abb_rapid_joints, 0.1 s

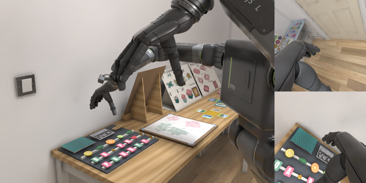R joints 91 52 -100 102 52 -86 100, 517 -317 225, 0 0 -100, 71 -71 0, 96, tips 15 -22 118, 21 114 120, 4 116 120, -13 116 116, -28 111 98. L joints 94 59 -50 113 79 -106 46, 419 285 494, 0 0 -100, -100 0 0, 96, tips 15 12 123, 21 -106 124, 4 -106 125, -13 -107 122, -28 -104 102. Torso joints 387. Base. Camera 513 765 609, -13 -95 -27, -99 13 0
T_ROB_R: MoveAbsJ [91.1,52.4,-99.9,102.5,51.9,-85.9,99.6], vmax, fine, tool0;
T_ROB_R: g_MoveTo 96.0;
T_ROB_R: Set_thumb [15.4,-21.6,117.7];
T_ROB_R: Set_index [20.9,113.6,119.9];
T_ROB_R: Set_middle [3.9,115.8,120.3];
T_ROB_R: Set_ring [-12.6,116.1,116.5];
T_ROB_R: Set_little [-28.5,110.6,97.7];
T_ROB_L: MoveAbsJ [94.2,59.0,-49.6,112.7,78.9,-106.5,46.2], vmax, fine, tool0;
T_ROB_L: g_MoveTo 96.0;
T_ROB_L: Set_thumb [15.0,12.0,123.1];
T_ROB_L: Set_index [21.1,-105.7,124.2];
T_ROB_L: Set_middle [4.0,-106.2,125.3];
T_ROB_L: Set_ring [-12.5,-106.9,121.5];
T_ROB_L: Set_little [-28.1,-104.4,102.2];
Set_torso [386.9];
Set_base [0.0,0.0,0.0];

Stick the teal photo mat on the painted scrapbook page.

T_ROB_R: MoveAbsJ [87.8,50.2,-99.9,90.8,50.5,-78.2,93.9], vmax, fine, tool0;
T_ROB_R: Set_thumb [15.4,-19.6,119.7];
T_ROB_R: Set_index [20.9,109.6,121.9];
T_ROB_R: Set_middle [3.9,112.8,121.3];
T_ROB_R: Set_ring [-12.6,112.6,118.3];
T_ROB_R: Set_little [-28.6,110.2,97.8];
Set_base [-0.1,-0.2,0.0];
